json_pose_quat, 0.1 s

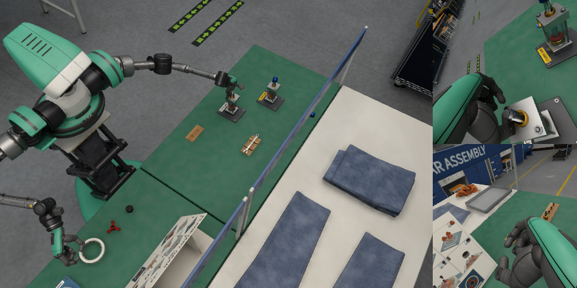R 533 -442 271, 69 27 -67, 35 -94 -1, 6, tips 17 32 106, 18 62 108, 7 43 74, -9 40 66, -22 39 59. L 474 637 130, 0 1 -100, 17 -99 0, 6, tips 18 -32 106, 18 -62 108, 7 -43 73, -10 -41 65, -21 -39 59. Base. Camera 1123 -467 1574, -30 45 -84, 82 57 2
{"right": {"position": [0.533, -0.442, 0.271], "rotation": [0.078, -0.900, -0.159, -0.399], "gripper": 0.006, "thumb": [0.017, 0.032, 0.106], "index": [0.018, 0.062, 0.108], "middle": [0.007, 0.043, 0.074], "ring": [-0.009, 0.040, 0.066], "little": [-0.022, 0.039, 0.059]}, "left": {"position": [0.474, 0.637, 0.130], "rotation": [0.003, -0.996, -0.085, -0.002], "gripper": 0.006, "thumb": [0.018, -0.032, 0.106], "index": [0.018, -0.062, 0.108], "middle": [0.007, -0.043, 0.073], "ring": [-0.010, -0.041, 0.065], "little": [-0.021, -0.039, 0.059]}, "base": [0.000, 0.000, 0.000]}

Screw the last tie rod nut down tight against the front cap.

{"right": {"position": [0.532, -0.442, 0.272], "index": [0.018, 0.063, 0.108], "middle": [0.007, 0.044, 0.074], "ring": [-0.010, 0.040, 0.065], "little": [-0.021, 0.039, 0.058]}, "left": {"position": [0.475, 0.635, 0.129], "rotation": [0.001, -0.995, -0.098, 0.001], "middle": [0.007, -0.043, 0.074]}}
